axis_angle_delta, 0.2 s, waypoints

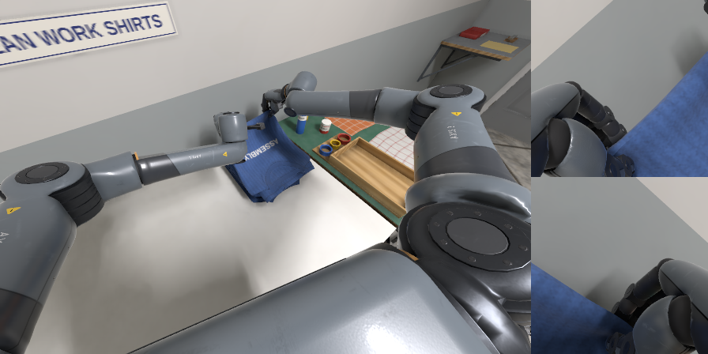R 745 -270 187, 22 7 -97, 92 31 24, 3, tips 16 40 122, 25 58 125, 6 60 124, -13 55 122. L 682 -83 180, 33 3 -94, -94 -8 -33, 3, tips 18 -40 122, 25 -60 125, 6 -59 125, -13 -52 121. Base. Head -20 53. Camera 120 -26 624, 57 -21 -80, -34 -94 0

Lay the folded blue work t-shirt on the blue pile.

right position: 1.2 0.3 -1.4; rotation: -0.27 -0.71 -0.65 0.5; gripper: 0.0; thumb: 0.5 2.9 -1.5; index: -0.2 -2.0 -0.9; middle: 0.0 -1.0 -0.4; ring: 0.0 -0.1 0.0
left position: 1.1 0.3 -1.4; rotation: -0.10 0.99 0.00 1.1; gripper: 0.0; thumb: 0.3 -2.9 -1.5; index: -0.2 2.2 -0.9; middle: 0.0 1.2 -0.6; ring: 0.0 0.1 0.0
base: 0.0 0.0 0.0
head: 0.1 0.1
